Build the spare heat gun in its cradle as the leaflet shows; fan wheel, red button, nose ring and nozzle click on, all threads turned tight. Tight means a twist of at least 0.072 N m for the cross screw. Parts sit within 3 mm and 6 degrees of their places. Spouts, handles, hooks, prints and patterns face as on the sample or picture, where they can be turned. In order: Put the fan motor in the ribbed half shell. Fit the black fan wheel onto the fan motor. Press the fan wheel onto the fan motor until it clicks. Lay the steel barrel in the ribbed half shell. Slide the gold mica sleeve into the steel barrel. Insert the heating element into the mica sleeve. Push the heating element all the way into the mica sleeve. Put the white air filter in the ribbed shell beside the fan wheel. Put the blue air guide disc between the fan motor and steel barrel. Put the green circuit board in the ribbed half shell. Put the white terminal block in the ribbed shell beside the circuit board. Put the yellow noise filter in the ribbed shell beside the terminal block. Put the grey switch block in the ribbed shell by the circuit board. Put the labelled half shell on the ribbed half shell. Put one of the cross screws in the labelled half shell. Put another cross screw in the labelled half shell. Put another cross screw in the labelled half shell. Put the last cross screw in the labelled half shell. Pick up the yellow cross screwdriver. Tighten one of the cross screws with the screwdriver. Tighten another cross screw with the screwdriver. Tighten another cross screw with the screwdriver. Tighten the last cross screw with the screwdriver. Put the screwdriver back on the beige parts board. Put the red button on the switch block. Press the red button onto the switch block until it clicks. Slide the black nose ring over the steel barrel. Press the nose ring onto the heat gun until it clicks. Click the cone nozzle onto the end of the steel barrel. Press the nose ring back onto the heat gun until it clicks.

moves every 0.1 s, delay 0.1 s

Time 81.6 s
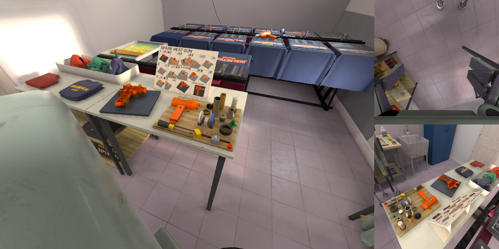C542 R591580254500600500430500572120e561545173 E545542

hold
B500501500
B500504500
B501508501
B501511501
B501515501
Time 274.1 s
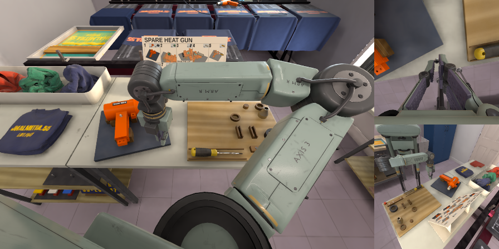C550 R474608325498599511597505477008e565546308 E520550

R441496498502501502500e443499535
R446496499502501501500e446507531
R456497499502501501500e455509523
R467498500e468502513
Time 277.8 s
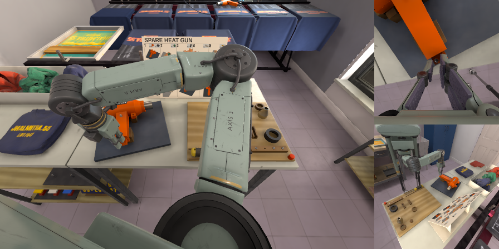C550 R437612324498598518596507475013e527548330 E520550

R503488500
R513485501499500499500
R525486501498499499511
R541493502498497499500e544508488
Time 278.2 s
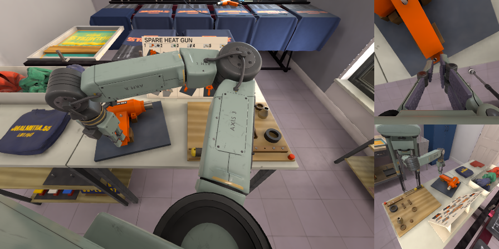C550 R439607324498598518596506474013e529547329 E520550

R556500502498496499500
R563505503498496499500
R566507505497496499500
R568508506497496499500e563526458
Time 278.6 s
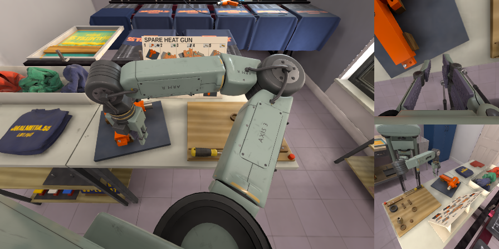C550 R461606325498599515598505479024e553551320 E520550

R570509507497496498500e559529453
R568508506497496498500
R568508504497496498500
R569507501497496498500e541510434
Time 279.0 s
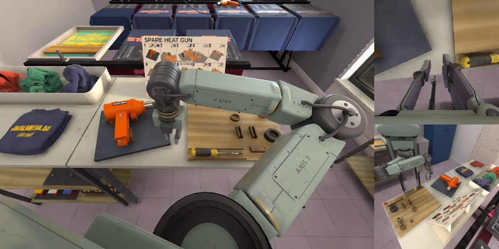C550 R491610328498599510599503485024e579563300 E520550

R568507498498496499500e532505431
R569507495498496499500e525511432
R569508493497496499500e517502433
R567508493497496498500e511498438
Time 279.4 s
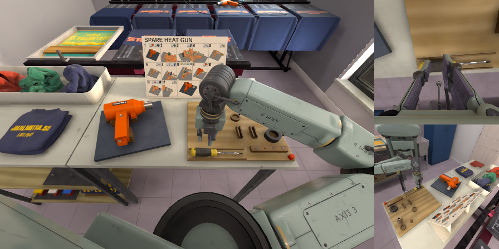C550 R521613327498600507600502491024e594569270 E520550

R567507493497496498500
R565507495497496499500e502505457
R560507496498496499500e498492464
R550505498498497498500e498490475
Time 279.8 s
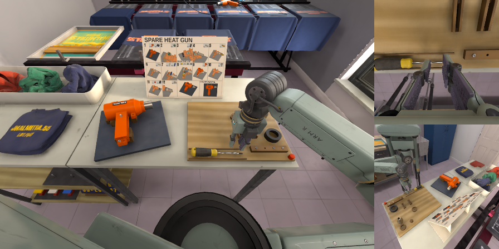C550 R550616324499600502600501497024e597570246 E520550

R539504500499498498500
R527503501499498499500
R515502501
R507501501
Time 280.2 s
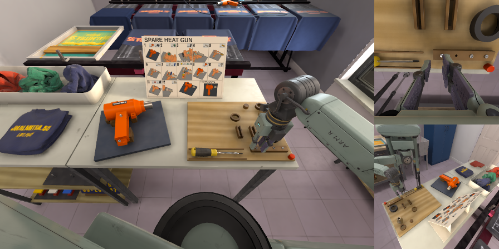C550 R568618323499600500600501501024e596569238 E520550

hold
R500500500
hold
R500501500
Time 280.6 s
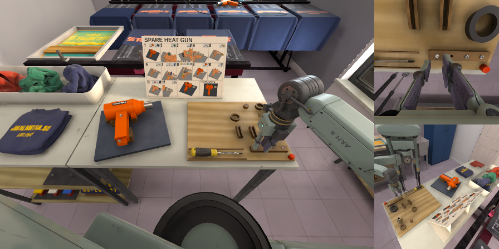C550 R570618323500600500600500502024e596569237 E520550

R500508502
R500514503500499500500
R500513503
R500508501
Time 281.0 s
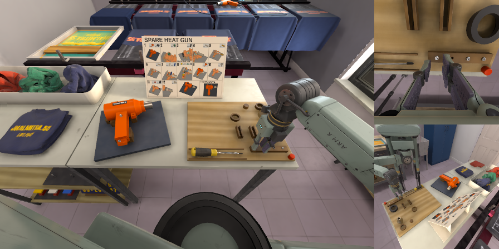C550 R570621324500600500600500502024e596570238 E520550

R500504500
hold
hold
R500500500500500500483
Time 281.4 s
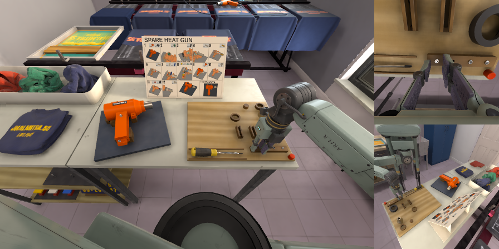C550 R570623324500600500600500502024e596571238 E520550

hold
hold
hold
hold
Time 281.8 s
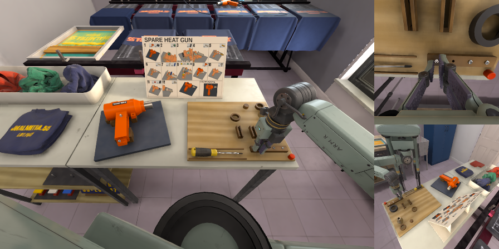C550 R570623324500600500600500502009e596571238 E520550

hold
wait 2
R500497500
R499492500
R497486501
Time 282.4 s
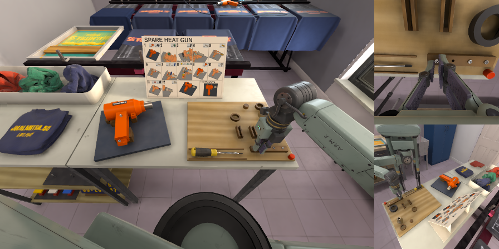C550 R570623324500600500600500502008e596571238 E520550

R493482502
R481481505
R468484509501500500500
R453489513
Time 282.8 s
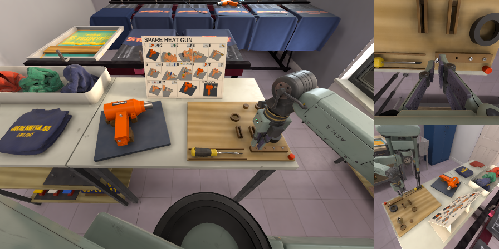C550 R564615326500600500600500502008e596567241 E520550

R443493516501499500500
R438495518
R436496518501499501500
R436496517502499501500e487491555
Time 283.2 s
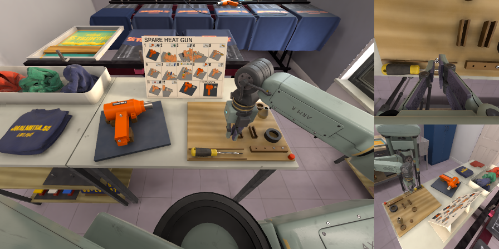C550 R539612333501600502600499503008e595561258 E520550

R436495517502499501500
R436496518
R435496518501499501500
R435495518502499501500
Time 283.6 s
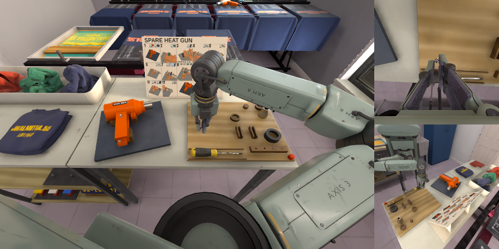C550 R511610340500600503600500505008e586555283 E520550

R436495518502499502500
R437496518
R435495519502499501500e452494546
R435495519
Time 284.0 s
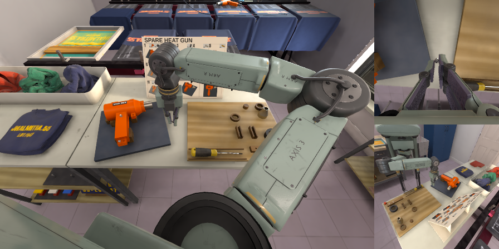C550 R483608348499600505600501506008e569550306 E520550

R436495518502499501500
R441496517502499501500
R448496516502499501500
R457497513
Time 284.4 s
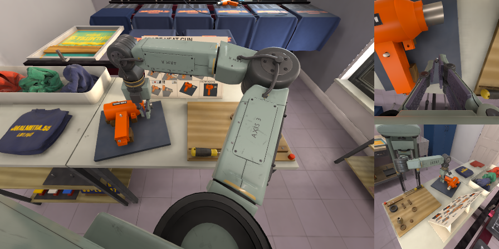C550 R458606354499600507600501507008e545547323 E520550

R467498510
R479499507
R488499505
R495499503
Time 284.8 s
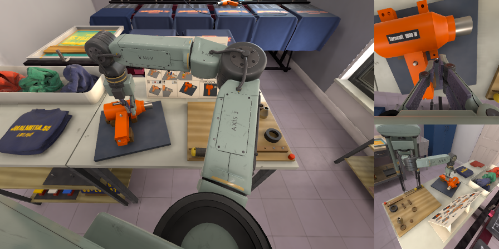C550 R443605359499600507600501508008e531546329 E520550

R499500501501499501500
hold
hold
R500502500
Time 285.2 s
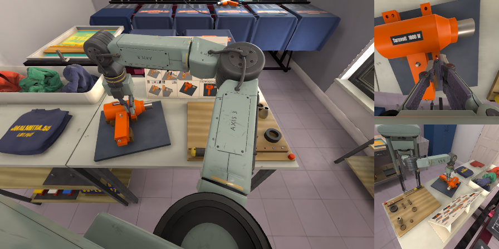C550 R442605359498600508600502509008e530547329 E520550

R500503500501500501500
R500506500501500502500
R500507500501500503500
R500508500
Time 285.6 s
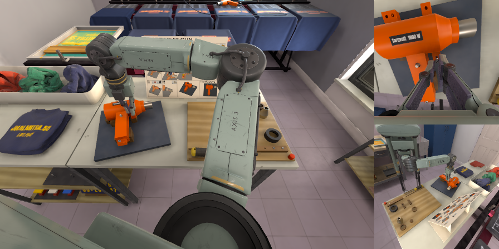C550 R442606359496599509600503509008e531547329 E520550

R500507500
R499505500
R500503501
hold
